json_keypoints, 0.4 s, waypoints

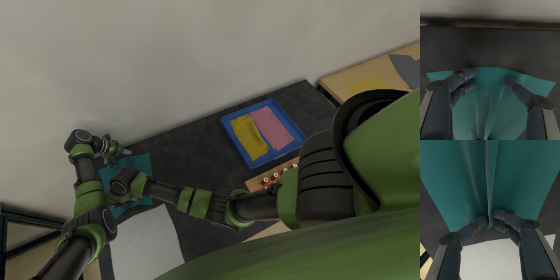R 406 198 17, 0 -1 -100, -7 -100 1, 11, tips 0 -15 146, 12 14 147, -12 14 146. L 613 183 17, 0 1 -100, -7 -100 -1, 48, tips 0 33 146, 12 -32 147, -12 -32 146. Base. Camera 92 -29 861, 45 -22 -86, -43 -90 0
{"right": {"points": [406.6, 199.4, 137.5, 407.6, 213.5, 17.3, 405.4, 182.0, 17.7], "thumb": [0.0, -14.5, 145.7], "index": [11.5, 13.9, 146.7], "middle": [-11.5, 14.2, 146.3]}, "left": {"points": [612.4, 182.4, 137.3, 610.4, 149.7, 17.0, 615.2, 217.3, 17.6], "thumb": [0.0, 33.0, 145.5], "index": [11.5, -31.9, 146.9], "middle": [-11.5, -32.0, 146.4]}, "base": [0.0, 0.0, 0.000]}

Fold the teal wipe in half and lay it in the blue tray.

{"right": {"points": [407.1, 199.9, 133.9, 408.0, 216.0, 13.6, 405.5, 179.7, 14.2], "thumb": [0.0, -18.5, 146.4], "index": [11.5, 13.5, 146.7], "middle": [-11.5, 14.4, 146.0]}, "left": {"points": [612.1, 184.1, 134.7, 610.5, 152.2, 14.3, 614.8, 218.7, 15.1], "thumb": [0.0, 30.5, 146.1], "index": [11.5, -32.8, 145.9], "middle": [-11.5, -31.9, 146.6]}, "base": [0.1, -0.2, 0.000]}
